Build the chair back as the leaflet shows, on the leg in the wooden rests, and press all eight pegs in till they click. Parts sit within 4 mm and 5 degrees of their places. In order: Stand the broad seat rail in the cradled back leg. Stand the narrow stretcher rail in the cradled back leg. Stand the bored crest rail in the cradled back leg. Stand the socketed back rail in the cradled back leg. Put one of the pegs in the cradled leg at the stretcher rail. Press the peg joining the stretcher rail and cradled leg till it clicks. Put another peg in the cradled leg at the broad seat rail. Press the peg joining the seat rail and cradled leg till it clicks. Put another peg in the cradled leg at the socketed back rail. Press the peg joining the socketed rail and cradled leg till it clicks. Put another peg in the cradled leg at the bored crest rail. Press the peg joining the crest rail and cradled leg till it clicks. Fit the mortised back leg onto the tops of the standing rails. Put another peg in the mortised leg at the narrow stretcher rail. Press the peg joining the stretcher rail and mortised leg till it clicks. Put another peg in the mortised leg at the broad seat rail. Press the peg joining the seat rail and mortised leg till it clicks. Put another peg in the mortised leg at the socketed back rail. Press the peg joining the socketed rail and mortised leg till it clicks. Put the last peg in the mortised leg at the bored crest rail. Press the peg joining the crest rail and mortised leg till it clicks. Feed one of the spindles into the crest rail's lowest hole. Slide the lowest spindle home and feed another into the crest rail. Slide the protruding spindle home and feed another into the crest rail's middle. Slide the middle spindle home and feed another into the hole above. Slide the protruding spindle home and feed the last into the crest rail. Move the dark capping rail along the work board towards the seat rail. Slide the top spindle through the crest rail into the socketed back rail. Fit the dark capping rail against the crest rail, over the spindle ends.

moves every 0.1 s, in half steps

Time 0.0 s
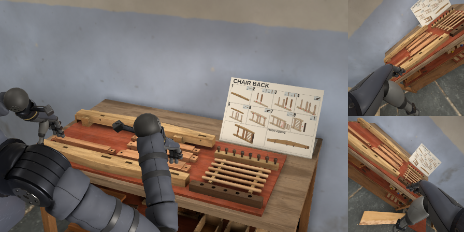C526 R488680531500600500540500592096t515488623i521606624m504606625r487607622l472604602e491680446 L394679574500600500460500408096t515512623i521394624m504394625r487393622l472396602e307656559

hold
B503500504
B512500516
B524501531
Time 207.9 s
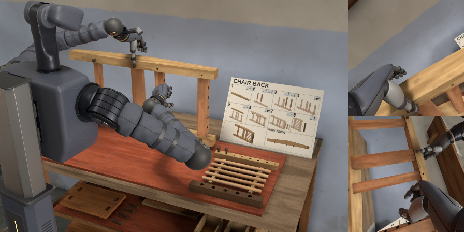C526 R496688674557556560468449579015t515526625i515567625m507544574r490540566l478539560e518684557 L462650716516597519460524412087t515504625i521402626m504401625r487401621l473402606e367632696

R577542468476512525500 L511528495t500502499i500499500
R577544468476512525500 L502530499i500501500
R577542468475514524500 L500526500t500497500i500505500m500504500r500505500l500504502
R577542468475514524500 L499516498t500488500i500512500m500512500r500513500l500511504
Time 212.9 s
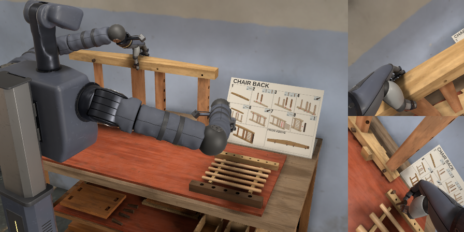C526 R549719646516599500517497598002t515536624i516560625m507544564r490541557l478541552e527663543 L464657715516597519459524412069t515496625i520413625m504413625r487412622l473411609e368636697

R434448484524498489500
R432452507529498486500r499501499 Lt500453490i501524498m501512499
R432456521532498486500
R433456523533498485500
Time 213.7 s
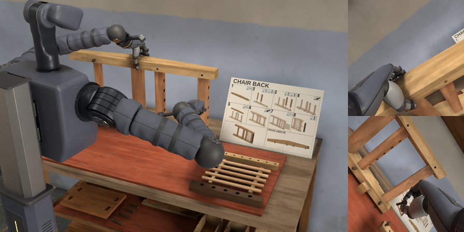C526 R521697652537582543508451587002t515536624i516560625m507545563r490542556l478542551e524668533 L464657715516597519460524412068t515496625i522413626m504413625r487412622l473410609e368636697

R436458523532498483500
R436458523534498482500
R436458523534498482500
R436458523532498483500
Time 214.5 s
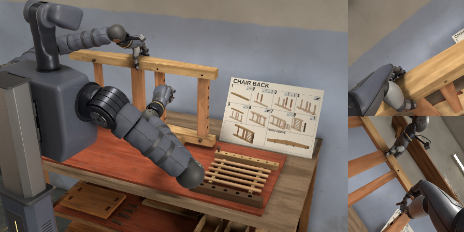C526 R493676664551540576489415552002t515536624i516560625m507545563r490542556l478542551e509695545 L464657715516597519460524412068t515496625i522413626m504413625r487412622l473410609e368635697

R437458525532498483500
R437458525534498482500
R438460527534498482500e454536547
R438458527534498482500e462526552
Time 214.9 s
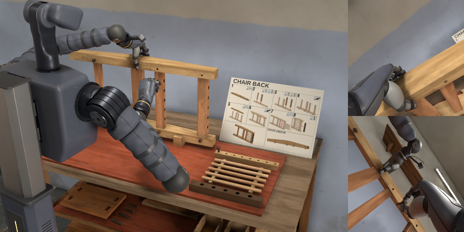C526 R479666670554513583477407530002t515536624i516560625m507545563r490542556l478542551e498705554 L464657715516597519460524412068t515496625i522413626m504413625r487412622l473410609e368635697

R454464535529498486500e471514558
R480476554519498489500 Lt501452490
R503486558511498495500
R513494544
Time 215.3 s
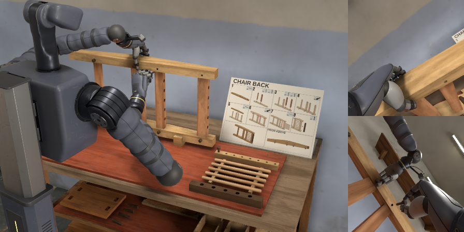C526 R474660680553496584469406515002t515536624i516560625m507545563r490542556l478542551e494706567 L464657715516597519460524412068t515496625i522413626m504413625r487412622l473410609e368635697

R511498524
R507500510
hold
hold
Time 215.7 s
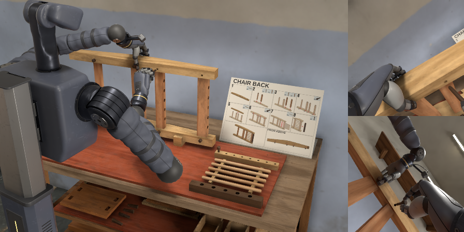C526 R475660684553495585469406514002t515536624i516560625m507545563r490542556l478542551e494705570 L464657715516597519460524412068t515496625i522413626m504413625r487412622l473410609e368635696

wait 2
R503500505
R506500508
R507498510
R506500508
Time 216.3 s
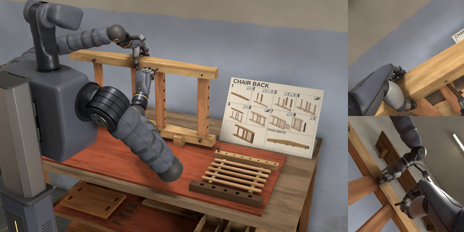C526 R476659685553495585469406514002t515536624i516560625m507545563r490542556l478542551e494705571 L464657715516597519460524412068t515496625i522413626m504413625r487412622l473410609e368635697

R503500508
R503500508
R503500508 Lt502453490i499523497
R503500508
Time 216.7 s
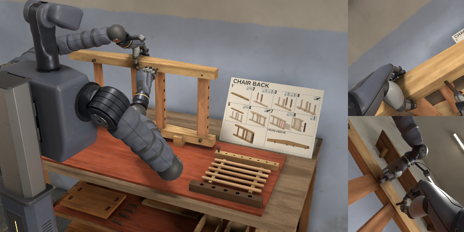C526 R477659687553495585469406514002t515536624i516560625m507545563r490542556l478542551e494705572 L464657715516597519460524412068t515496625i522413626m504413625r487412622l473410609e368635696

hold
R501500502
hold
hold
R502500503t503514495i502486496
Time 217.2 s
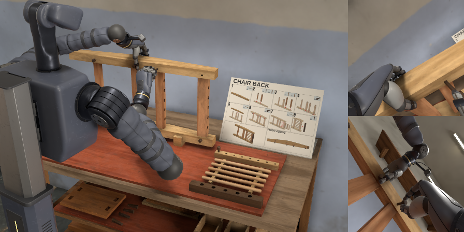C526 R477659688553495585469406514002t515536624i516560625m507545563r490542556l478542551e494704572 L464657715516597519459524412068t515496625i521413625m504413625r487412622l473410609e368635697

R506502508t503515494i502486495r500501500
R505502511
R505500511t502515495i502485495
R505500511
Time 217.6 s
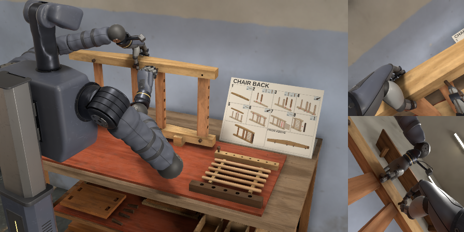C526 R478659690553495585469406514002t516536624i516560625m507545563r490543556l478542551e494704574 L464657715516597519460524412068t515496625i521413625m504413625r487412622l473411609e368635697

R506500513
R506500513
R507500514
hold
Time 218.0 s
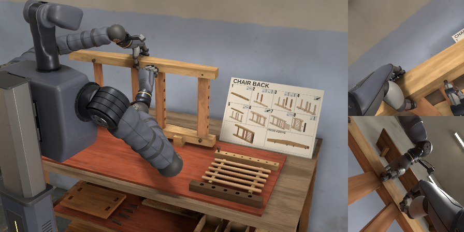C526 R479659692553495585469406514002t516536624i516560625m507545563r490543556l478542551e494703575 L464657715516597519460524412068t515496625i521412625m504412625r487412622l473410609e368636696

Lt501455491
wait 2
R501500502t501513495i502486495 Lt501457492i500523498r500506500
R500500500t501510497i502490497 Lt501456491
Rt500503499i500497499
Rt500499500i500501500
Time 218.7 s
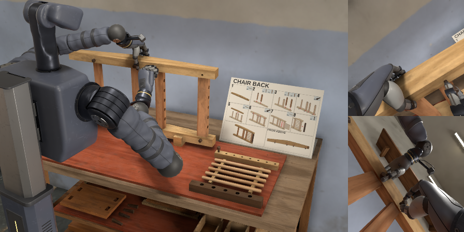C526 R479659692553495585469406514003t516535624i515561625m507545563r490543556l478542551e494703575 L464657715516597519460524412069t515496625i521413625m504412625r487412622l473410609e368636696

Rt500498500i499502500
Rt501497500i500503500
Rt501497500i500503500
Rt500498500
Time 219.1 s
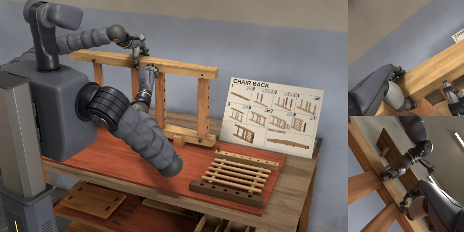C526 R479659692553495585469406514008t516532624i515564625m507545563r490543556l478542551e494703576 L464657715516597519460524412069t515496625i521413625m504412625r487412622l473410609e368635697

Rt499497500i500501500m500498503r500498503l501498502
R499500498m500498505r500499503l501498503
R494500487m499499507r500498507l501498506
R488500474t499504500i500496500m499500509r500499508l500499507
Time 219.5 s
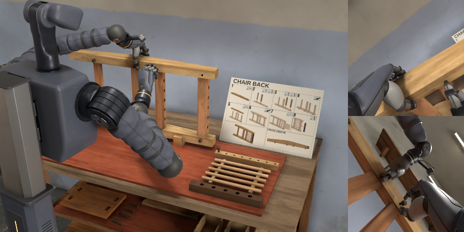C526 R478660690553496585469406514009t516530624i515565625m506543569r490541561l479539555e494704575 L464657715516597519459524412069t515496624i521413625m504413625r487412622l473410609e368635697

R487498473
R488498479i500495500
R495500489t500504500i500495500
Rt500504500i500495500
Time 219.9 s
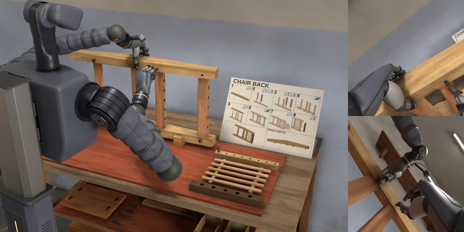C526 R476659686553496585469406514001t515535624i516559626m506543574r490541566l478539560e493705571 L464657715516597519459524412069t515496624i521413625m504413625r487412622l473410609e368636697

R500500500t500504500i501495500
Rt500504500i501495500
Rt500504500i501495500
R502498503t500504500i500495500
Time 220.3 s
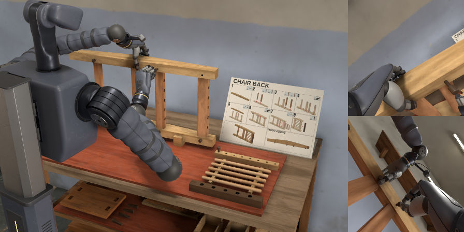C526 R476659686553495585469406514000t515540624i517554626m506543574r490541566l478539560e493705571 L464657715516597519459524412069t515496624i521413625m504413625r487412622l473410609e368636697

R504498507t500502500i500497500
R506500508t500506498i501493498m500500499r500500499l501500499
R504500509t501511496i502488496m500500497r500500497l501500497
R504500509t500506498i501494498
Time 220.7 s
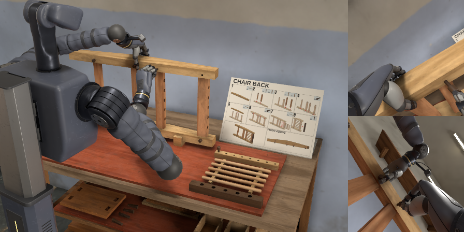C526 R477659688553495585469406514000t515541624i517551625m506543573r490541564l479539558e494705573 L464657715516597519460524412069t515496625i521413625m504412625r487412622l473410609e368635697

R504500509i501494498m500500497r500500497
R505500511t501510497i502490497m500500497r500500497l500500498e507492510
R508500512t501508498i501494498m500500497 Lt500457492i499522498m500512499r501506500l501505501
R509502513t501510498i501493498r500501498l500501498
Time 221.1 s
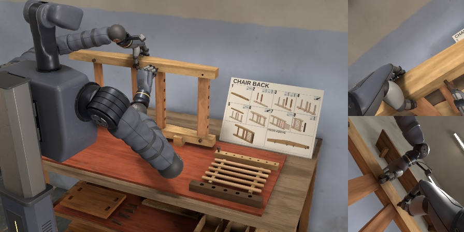C526 R478659689553495585469406514000t514541624i517551626m506543569r490541561l479539555e494704574 L464657715516597519460524412069t515496625i521412625m504412626r487411622l473410608e368636697

R508500516t502514495i502488495m500500497r500501498l500501498 Lt500458492
R509500518t502513496r500501497l501501498 Lr500506500
R509500518t501503499i500499499m500501498r500501498l500501499 Li500523498
R508500516t501502500i499501500m500500502r500500502l500500502
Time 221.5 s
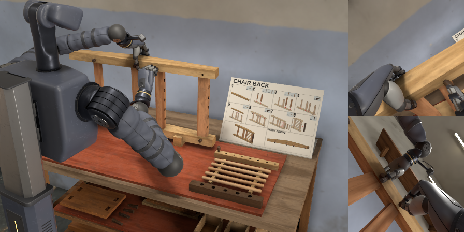C526 R479659692553495585469406514000t514541625i517552626m506544566r490542559l479541553e494703575 L464657715516597519460524412069t515496625i521412625m504412626r487411622l473410608e368636696

R507500514t502514495i501487495m500500501r500500501l500500501
R507500514m500501498r500500499l500500499
R508500516m501500497
Rt502512496i502488496r500501497
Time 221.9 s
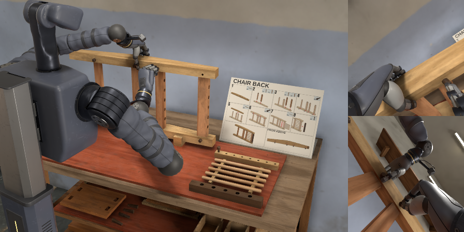C526 R479659693553495585469406514000t513542624i517551626m506544565r490542558l478541553e494703577 L464657716516597519460524412069t515495624i521411625m504411626r487410622l473409608e368636696

Ri502489496m500501498l500501498 L498500494t499462493i499523498r501506500
Rt503511496 Lt499463494i499522498m500513498l500507502
Rt502507498i501494498m500500501r500500501l501500500 Lt499464494m500512498r501505500
R508500509t502501500i500499500m500499505r500499504l501499504 Lt499470496i500518499m500511498l500505501
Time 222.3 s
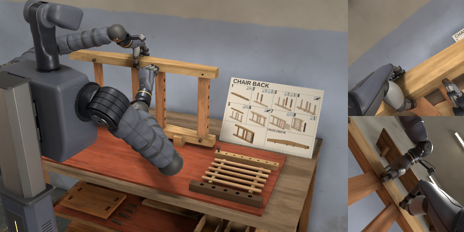C526 R479659693553495585469406514000t513541624i517551625m506544565r490542558l478541552e494703577 L464657715516597519460523412069t515495624i521411625m504411626r488410622l473409608e368636697

R501500494t502502500m500499507r500498506l501498505 Lt499487500i500508500m500505500r500502500l500502501
R491502475t502506499i501496499r500499502l500499502 Lt500501500i500499500m500500501r500499500l500499500
R496510457493502504500t502503499i500498499m500500504r500500502l500500502 Lt500501500i500498500m500498500r500498500l501501500
R508522447485504510500t501494499i499507500m500500503r500500502l500500502 Lt500501500i500496500m500496500r500496500l500497499
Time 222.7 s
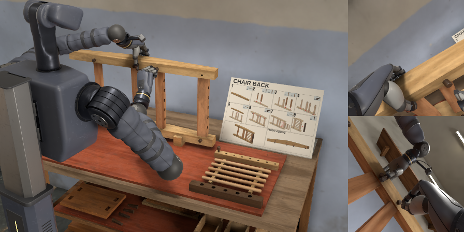C526 R479661686554500584472406518000t514540625i517551626m506544572r490541562l478540556e494705572 L463657715516597519460524412074t516498624i521409625m504410626r488409622l474409608e367636697

R528534452477506515500t501487499i498516501m500500503r500499505 Lt500502500i500496500m500495500r500495500l500496498
R546542465472506519500t501487500i498515500r500499503l500500502e518498452 L500498500t500510499i500490500m500490500r500490500l499490496
R554546473470506520500e530488458 L503482501t500510500i500494501l499493497
R556546475470508520500t500495500i500504499r500500501l500500501e532482465 L506462498t500506500i500496500m500496499r500496500l499496498
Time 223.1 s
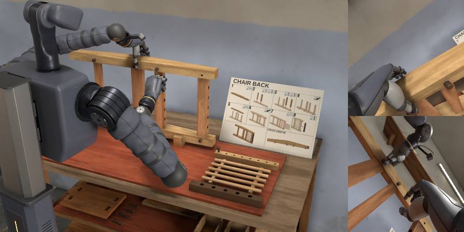C526 R489671679556525579486409539013t515528625i515566626m506544574r490540565l478540558e498705561 L464655715516597519460525412093t515508624i521400626m504400626r487399622l473400604e368635696

R554546473468508521500 L529462486
R554544473468506521500 L561474469t500498500
R556546475470506520500l501499501 L583488459l500501501
R558546476470508520500 L594496454e588482470
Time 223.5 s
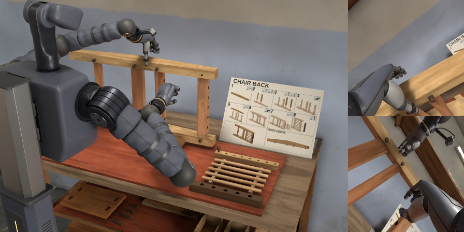C526 R501682672554551567502419559014t515526624i515567625m506544574r490540566l479539559e505699554 L478650708516597519460524412090t515506624i521401626m504401625r487400622l472400605e380631693

R557546477468508521500 L596500453t500499500
R556544475468506521500 L592498454l499500500
R556546475468506521500 L590500455l500499500
R557548477468508521500e533458485 L591500456t500497500i500502500m500502500r500501500l500501501
